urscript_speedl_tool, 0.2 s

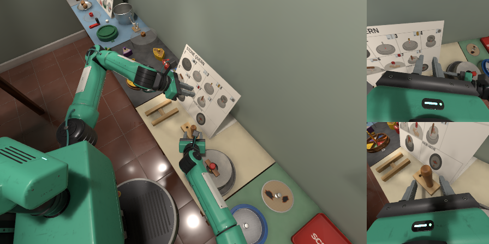R -7 815 387, 5 56 83, 100 0 -6, 60. L -9 632 503, 78 62 14, 18 0 -98, 24. Base. Camera 924, -6 87 49, 100 7 0

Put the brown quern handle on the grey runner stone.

speedl(in_tool([-0.006, -0.001, 0.060, 0.00, 0.02, 0.00]), a=5) # right
rq_move(117) # right
speedl(in_tool([0.000, 0.002, -0.001, 0.00, 0.00, 0.00]), a=5) # left
rq_move(200) # left
set_base([0.000, 0.000, 0.00])
